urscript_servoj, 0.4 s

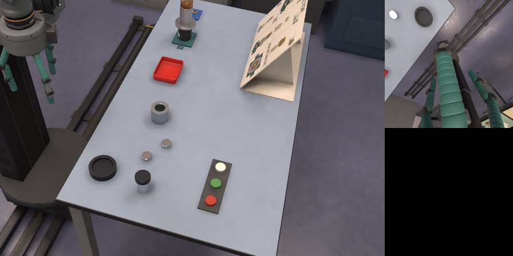R joints 22 41 4 113 -21 75 -79, 330 -309 1124, 0 0 -100, -9 -100 0, 108. Torso joints 832. Camera 875 -981 1904, -13 64 -75, 96 27 6
servoj([0.3901, 0.7131, 0.0725, 1.9660, -0.3656, 1.3049, -1.3803])
rq_move(40)
set_torso([0.832])

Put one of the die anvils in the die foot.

servoj([0.2409, 0.7208, 0.2400, 1.9338, -0.3010, 1.1312, -0.9123])
rq_move(154)
